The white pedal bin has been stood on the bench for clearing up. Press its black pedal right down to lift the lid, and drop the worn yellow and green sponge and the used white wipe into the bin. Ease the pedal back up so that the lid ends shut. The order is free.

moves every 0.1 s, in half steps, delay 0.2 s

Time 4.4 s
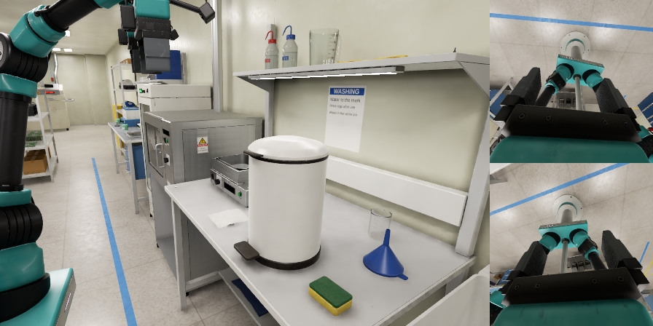C516 R457495383500600500542500409094 L426491452500600500542500409094

hold
R503514508
R508534518501498498500
R514558529
R519576540501498496500
R521588549503496497500
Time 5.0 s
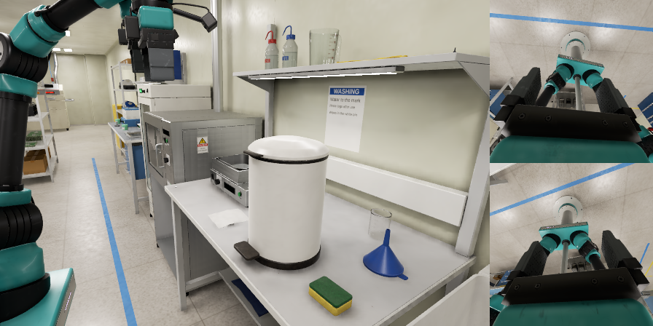C516 R459504388501600500542500409094 L426491452500600500542500409094

R520590553503496497500
R518590557503496497500
R518588559502494494500
R517586560502494494500
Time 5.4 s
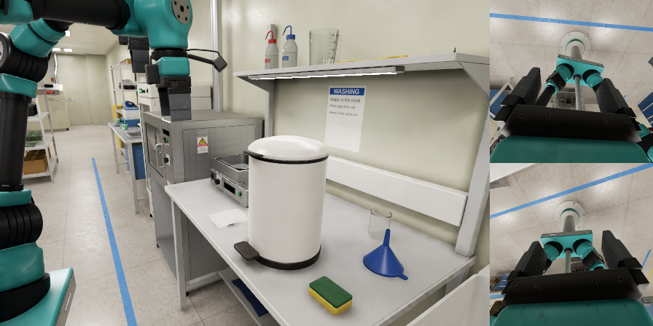C516 R463521398503600502545500411094 L426491452500600500542500409094

R514586563504496495500
R512586567504496495500
R511582569504496495500
R509580570503496497500
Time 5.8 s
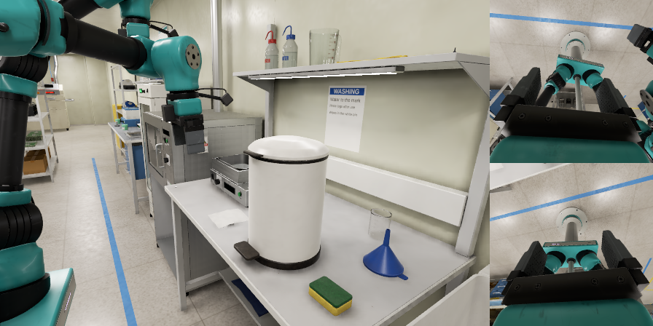C516 R466540412507600504548500412094 L426491452500600500542500409094

R508580572504494495500
R506578578504494495500
R505576579504496495500
R503574579504496495500
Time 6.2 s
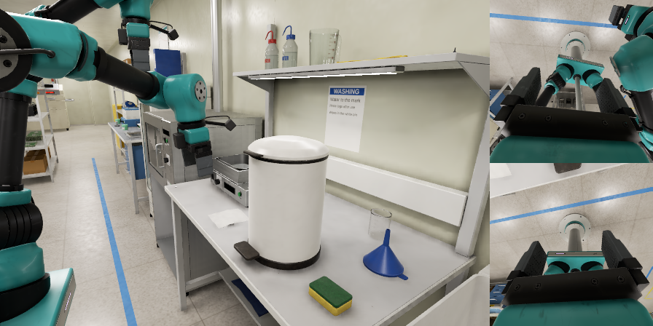C516 R468558428509599506552501414094 L426491452500600500542500409094

R503572581504494495500
R501570584504494495500
R499568584504496495500
R499568584502496494500
